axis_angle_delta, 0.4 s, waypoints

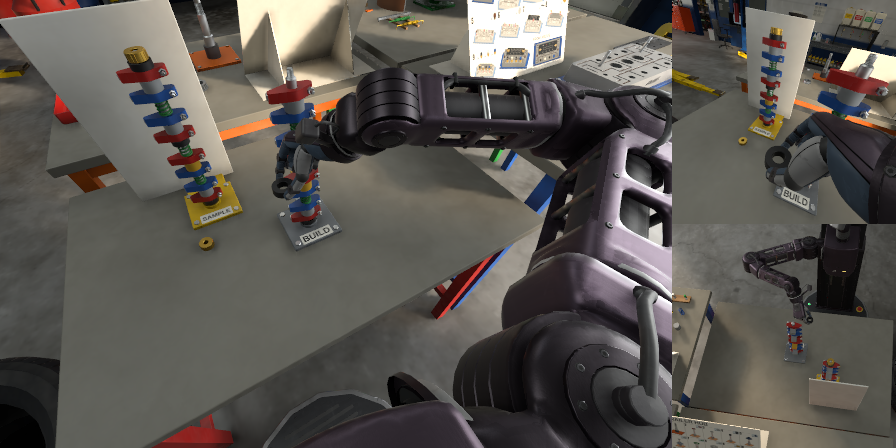R 433 -116 958, 0 50 -87, 100 0 0, 16, tips 14 20 105, 12 60 105, 6 38 53, -8 35 47, -18 35 43. Base. Head -28 52. Camera 117 -38 1265, 54 -29 -79, -47 -88 0

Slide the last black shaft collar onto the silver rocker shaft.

position: 1.9 -1.6 10.4; rotation: 0.39 0.68 0.62 0.2; gripper: 0.1; thumb: 0.1 2.0 -0.7; index: 0.3 -1.9 -0.5; middle: 0.0 0.0 0.0; ring: 0.0 0.1 -0.1; little: 0.0 0.0 0.0
base: 0.0 0.0 0.0
head: 0.1 0.0
